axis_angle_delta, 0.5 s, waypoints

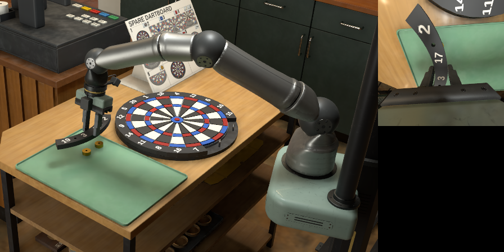R 712 71 90, 5 14 -99, -95 31 -1, 33. Base. Camera 75 1518 1029, 19 -84 -50, -96 -26 7

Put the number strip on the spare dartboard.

position: -17.3 -9.8 0.0; rotation: -0.09 0.23 0.97 3.3; gripper: 0.0
base: 0.0 0.0 0.0
